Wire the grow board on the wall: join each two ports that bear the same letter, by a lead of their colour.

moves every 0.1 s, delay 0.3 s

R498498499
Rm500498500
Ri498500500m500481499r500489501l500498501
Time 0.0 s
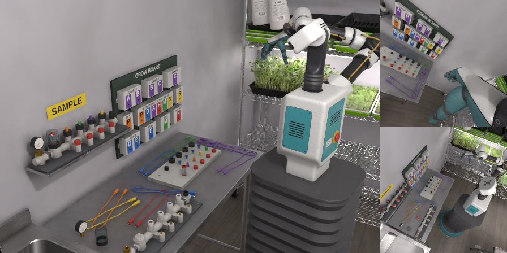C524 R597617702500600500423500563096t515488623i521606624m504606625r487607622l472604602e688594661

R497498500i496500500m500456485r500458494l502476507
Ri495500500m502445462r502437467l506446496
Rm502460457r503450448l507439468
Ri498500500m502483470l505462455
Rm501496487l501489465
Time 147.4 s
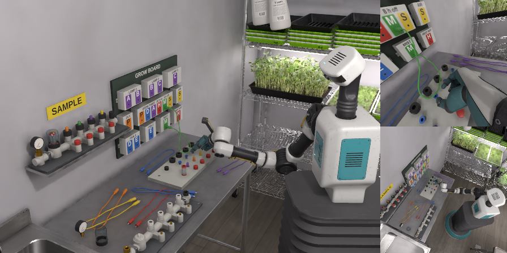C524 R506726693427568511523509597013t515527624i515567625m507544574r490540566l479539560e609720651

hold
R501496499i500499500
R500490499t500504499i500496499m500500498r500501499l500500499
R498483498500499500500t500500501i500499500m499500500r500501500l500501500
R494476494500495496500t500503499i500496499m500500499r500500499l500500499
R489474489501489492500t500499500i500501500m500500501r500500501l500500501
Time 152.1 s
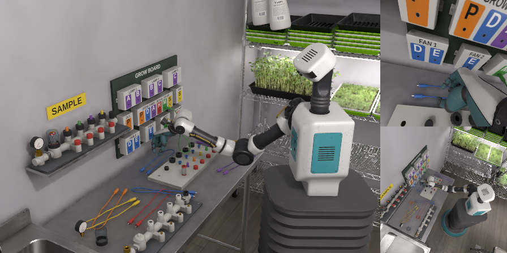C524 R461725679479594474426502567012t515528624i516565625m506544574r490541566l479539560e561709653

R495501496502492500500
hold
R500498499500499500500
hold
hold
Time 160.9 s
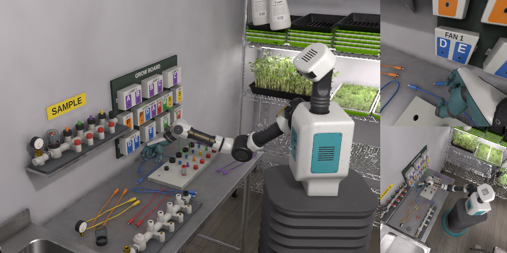C524 R455735671480585452407500537018t517523607i517569608m506543574r490540566l478539559e562707658

Rt500503499i500496499m500500499
R501498498t500502500i500499500m501500500
R499500496t501503499i501496499m500500499r500500499l501500499
R497502493t501501500i500501500m500500501r500500501l501500500
R493505489501499499500r500500501
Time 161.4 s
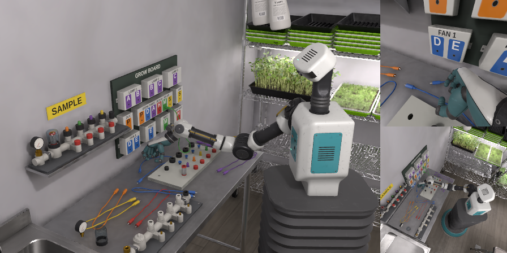C524 R455735673479584450407499537015t517525606i517567608m506543574r490540566l478539559e563707660

R490507487l500500501
R487508487501499500500
R486508489501499500500
R484508494
R483508500r500500499
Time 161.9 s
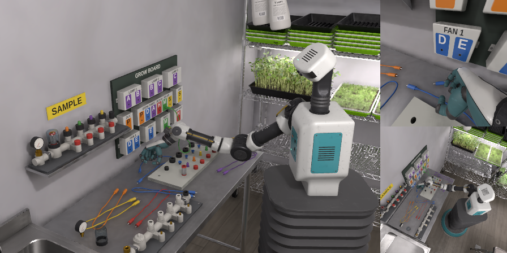C524 R452738669480584450407500537013t518527606i517567607m506543574r490540567l479539559e560706656

R485509504
R488511506
R492509504
R496506501
R500503500
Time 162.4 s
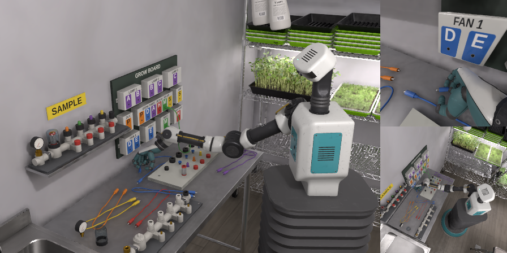C524 R444744668481585450406500535014t518527606i517567608m506543574r490540566l479539560e549698651

Rr500501501
hold
hold
Rt500505500i500495500
hold
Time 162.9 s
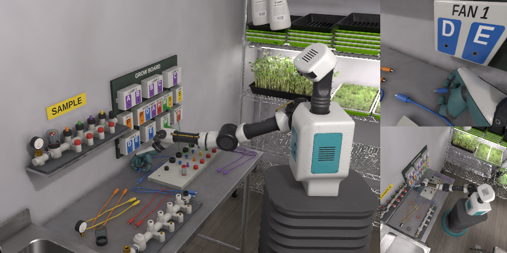C524 R441747669480585451407499536014t518527606i517567608m506543574r490540565l479539560e544690650

Ri501495500
Rt500502500i501495500r500500501
Ri501495500
Ri499500500
Rt500503499i500496498m500500499r500501500l500500499
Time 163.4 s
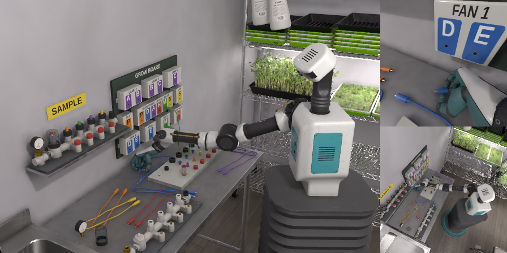C524 R441747670480585451407499536007t518531606i518563608m506543574r490540565l479539560e544690650

Rt501508496i502491495m500500497r500501498l501500497
Rt501511495i502487494r500500497
R505498496t501511495i502489495m500500497r500500497l501501497
R507495494m500500497r500500497l501500497
R510492490t502511495i502490496m500500497r500500497
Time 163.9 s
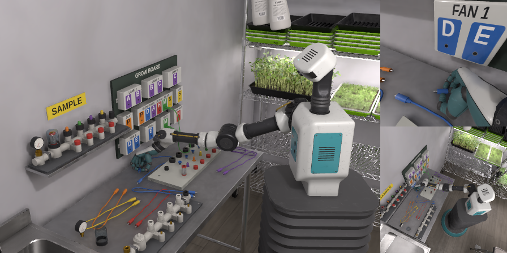C524 R440747670480585451407499536003t517533606i519559607m506543573r490540565l479539559e544690650

R511488488m500500497r500500497l500500498
R514484487t501507496i501493497m500500497r500501497l500500498
R516480488t500504497i500496498m500500497l500500498
R517478490t500505497i500495498m500500497r500501498l500501498
R515477492t500506497i500494497
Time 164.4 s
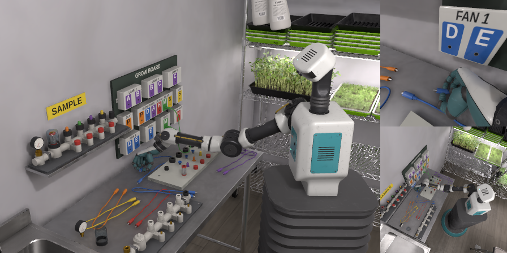C524 R443744667481585451407500536001t518534606i520557607m506543568r490540560l479539554e549699650

R511481495t500508496i501492496m500501498r499501499
R508487498t500509495i502491495l500501499
R504493499t500505497i501494497m500501499r500501499
R502496499t500504498i501495498m500501499r500501499l500501499
Rr500502499
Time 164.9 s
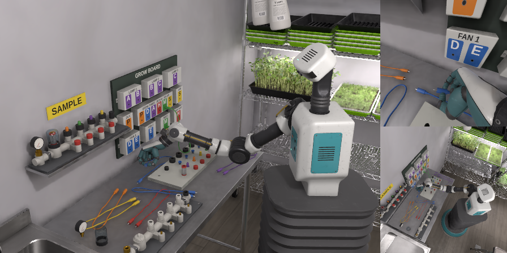C524 R450735662480585451407499536002t518534606i518557607m506544564r490541557l479540552e558707651

hold
Rt500506497i501494497
R502495499500502498500t500510495i502490495m500500501r500500501l500500501
R503491499500505496500t500511494i502489494
R505483499500511492500t500512494i502488494
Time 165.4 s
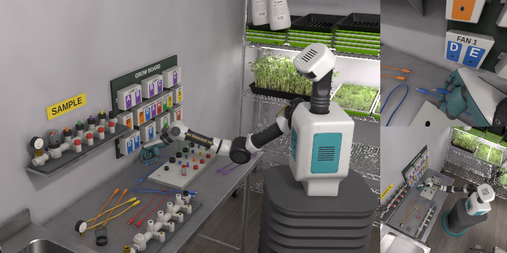C524 R451733662481585451407500536003t518533607i519557608m506545562r490543556l478541551e559707652

R507478499500517489500r500500499l501500499
R508474502500522489500t501514493i502488493m500500499
R508473506500526490500t502516491i503486491
R509474511501528491500t502519489i502484489
R509475513501528493500t503521487i501482488
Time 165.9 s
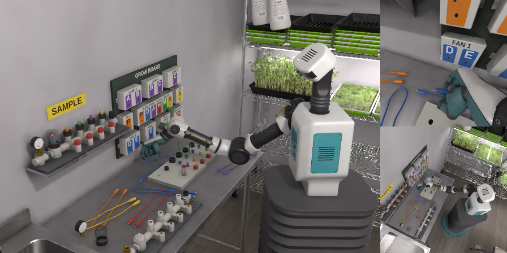C524 R453728663483587453414509549002t518534607i519556608m506545563r490543557l478541551e557707650

R509476515502528495500t503523485i503480486
R510476516502529496500t504525483i505479484
R511476517503529497500
R511476517503529499500i505479484
R511477516504528500500t503524484
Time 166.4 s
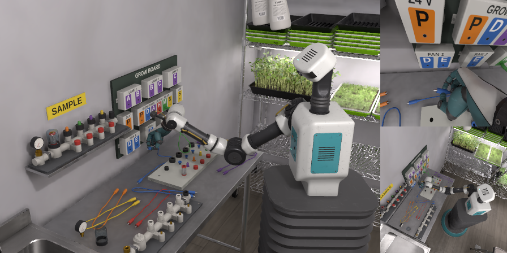C524 R457716669474590464449519584001t517534606i519556607m506545562r490543556l478541551e551704644

R511476516504528501500
R511477515505528503500
R510477516506528504500
R508480516506528504500
R506481517507527505500t503522486i505480486
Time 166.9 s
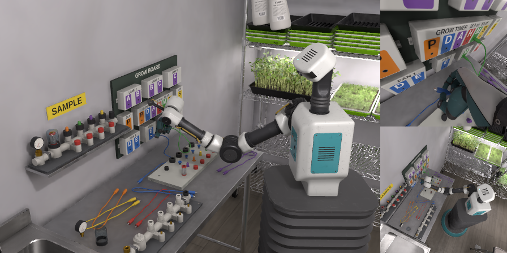C524 R461704679462592486498514599001t518535606i519556607m506545562r490543556l478541551e546699640

R502485517508524506500t502518489i504483489m500500499r499501499l500501500
R498489518509521506500t502514492i503487492m500501498l500501499
R496492516508517505500t501511494i502489494m500501499
R496493514507513504500
R495495510505508503500m500499501l500500501
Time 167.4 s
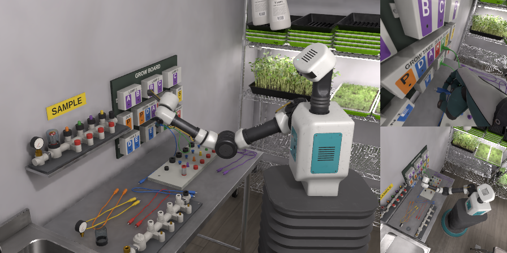C524 R464695690455587517544505590001t518535606i519556607m506545562r490543556l478542550e541692637

R496497507
R498498503
R500498501
hold
hold
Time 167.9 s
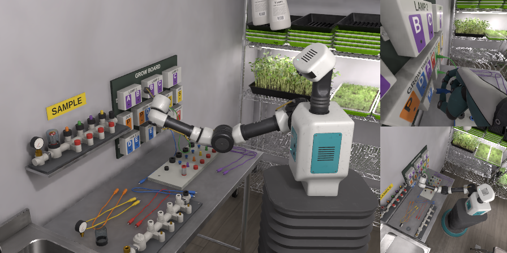C524 R461692697455582535561500579001t517534607i523556608m506545562r489544555l477542550e537686637

R500499500
R499500502
R497502505
R496503506t503512493m500500501r500500501
R495503506501501501500
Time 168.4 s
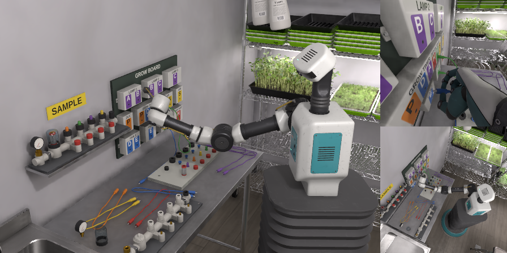C524 R460693698455582535561500579001t517534607i523556608m506545562r489544555l477542551e537685637

R495502506
R495500505
R495498504
R497497501
R499495499
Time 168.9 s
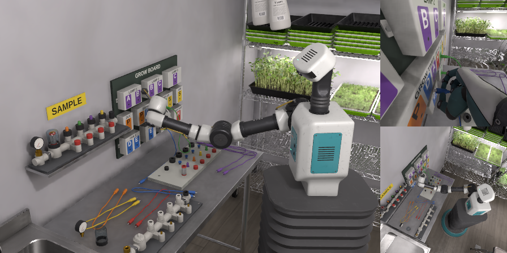C524 R457695702455581536562500578001t518534607i523556608m506545563r489544556l477542551e536682638

Rt503515492i499487492
R501496499t503512493i498489493
R501495498t504515492i500487492
R501495499t505517490i502485490
R500494498t505520488i501483488
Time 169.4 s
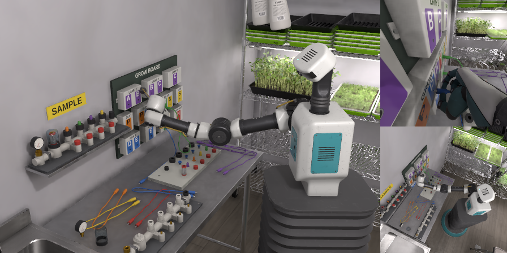C524 R456694703454581536562500579001t517534607i520556608m506545563r489544556l477542551e534678639

R501494499t506522486i504482487
R501494499500500500500t506524484i505480486
R501493499t506525483i505479485
R500493499
R500492499
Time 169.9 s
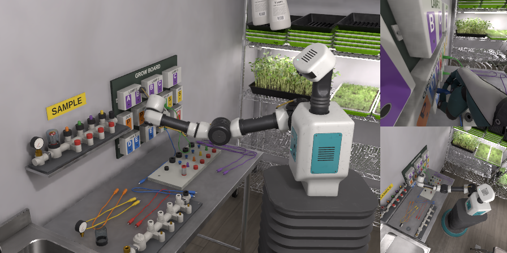C524 R455694702455582536562499579001t517534607i519556607m506545563r489544556l477542551e534678638

R500492498
R499491498
R499491498
R499492498
R498494499
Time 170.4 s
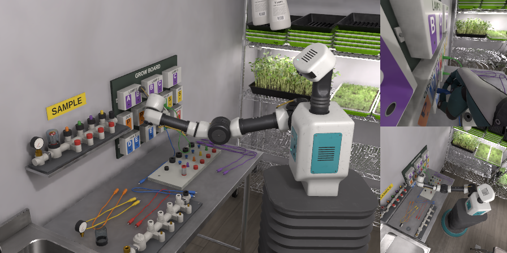C524 R455693701455582536562499579001t517534607i519555607m506545563r489544556l477542551e534677638

hold
hold
hold
R499494501
hold
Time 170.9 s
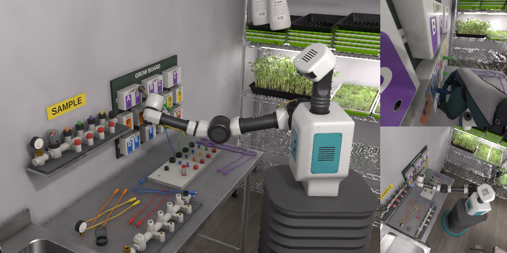C524 R455692701455582536562499579001t518534607i519556607m506545563r489544556l477542551e533675638

R499494500
R499493500501502501500
R497493501
R494493502
R493494503
